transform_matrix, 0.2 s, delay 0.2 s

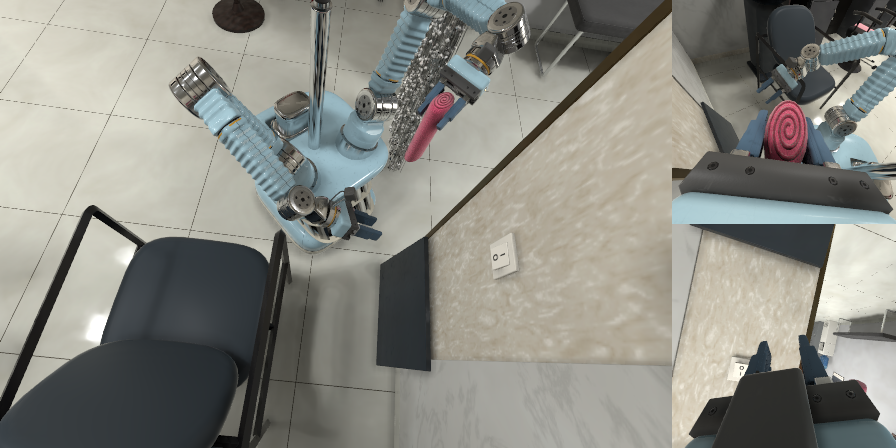R 420 -166 710, 61 66 -45, -79 48 -37, 41. L 338 31 924, 7 -82 -57, -100 -9 0, 45. Camera 551 -495 1461, -24 32 -92, 63 77 10
right matrix: 0.027 -0.794 0.608 0.420 -0.582 0.482 0.655 -0.166 -0.813 -0.371 -0.449 0.710; gripper: 0.041
left matrix: 0.051 -0.996 0.073 0.338 -0.567 -0.089 -0.819 0.031 0.822 0.000 -0.569 0.924; gripper: 0.045

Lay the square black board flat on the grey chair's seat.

right matrix: 0.253 -0.762 0.596 0.480 -0.723 0.261 0.640 -0.150 -0.643 -0.593 -0.485 0.642; gripper: 0.040
left matrix: 0.137 -0.971 0.194 0.289 -0.558 -0.237 -0.795 0.126 0.818 0.001 -0.575 0.939; gripper: 0.037
